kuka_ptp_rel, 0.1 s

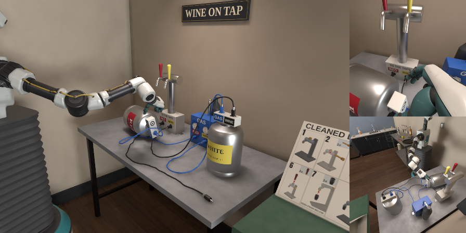R joints 38 62 60 86 -67 -1, 534 -604 940, 25 52 -82, 95 -31 8, 76, tips 15 1 125, 24 93 125, 6 92 125, -10 41 66, -22 39 60. Torso joints 281. Base. Camera -568 -1419 1363, 81 49 -32, 52 -86 1

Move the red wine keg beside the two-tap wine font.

PTP_REL {A1 -2.86, A2 1.11, A3 -0.69, A4 5.78, A5 3.58, A6 -2.08}
GRIP(76.7)
